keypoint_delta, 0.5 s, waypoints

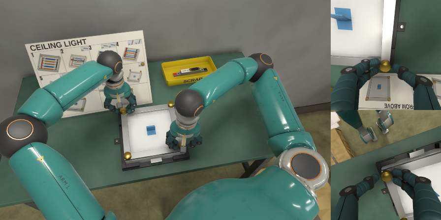R 67 662 333, 1 100 1, -100 1 9, 29, tips 0 -23 145, 12 23 147, -12 23 146. L -156 665 483, 1 100 1, -98 1 -20, 29, tips 0 23 145, 12 -23 147, -12 -23 147. Base. Camera 738, 1 81 59, 100 -1 0

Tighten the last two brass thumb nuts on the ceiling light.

R500502500485501520515501483t500503500i500490500m500492500 L501502499530500495469500504t500494500i500510500m500508500
